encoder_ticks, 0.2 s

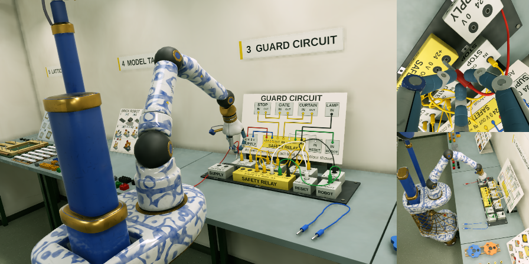R joints -29 38 -29 98 36 34 -32, 618 83 886, 31 7 -95, 93 20 31, 14, tips 0 -19 145, 13 3 146, -12 3 146. Torso joints 499. Base. Camera -554 -710 1322, 74 63 -24, 63 -77 -12
1716,2480,1714,3160,2453,2435,1689,14,0,-19,145,13,3,146,-12,3,146,499,0,0,2048

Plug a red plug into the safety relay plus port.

1744,2486,1746,3192,2503,2333,1666,0,0,-19,145,5,2,143,-4,1,142,499,0,0,2048
